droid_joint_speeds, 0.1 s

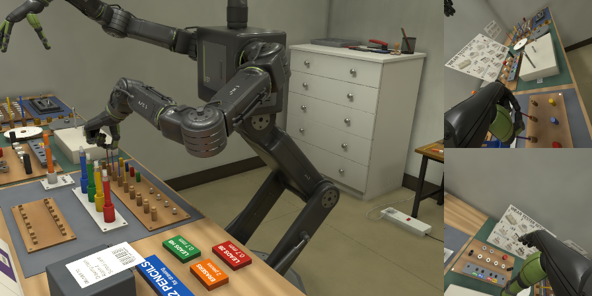R joints 106 37 -72 74 -107 90 -146, 606 -233 355, 0 0 -100, 100 0 0, 96, tips 15 -12 123, 21 106 124, 4 106 125, -13 107 122, -28 104 102. L joints 69 33 -76 113 55 -61 29, 447 -6 80, 4 -6 -100, -62 78 -8, 0, tips 17 -36 106, 19 -51 108, 7 -44 71, -10 -41 63, -21 -39 57. Torso joints 377. Base. Camera 629 1128 505, -41 -84 -36, -90 44 0

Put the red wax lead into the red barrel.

[0.00, 0.00, 0.00, 0.00, 0.00, 0.00, 0.00, 0.00, 0.000, 0.000, 0.000, 0.000, 0.000, 0.000, 0.000, 0.000, 0.000, 0.000, 0.000, 0.000, 0.000, 0.000, 0.000, 0.05, 0.00, 0.04, 0.01, 0.07, -0.05, -0.01, 1.00, 0.000, 0.000, 0.000, 0.000, 0.000, 0.000, 0.000, 0.000, 0.000, 0.000, 0.000, 0.000, 0.000, 0.000, 0.000, 0.000, 0.000, 0.000, 0.00]
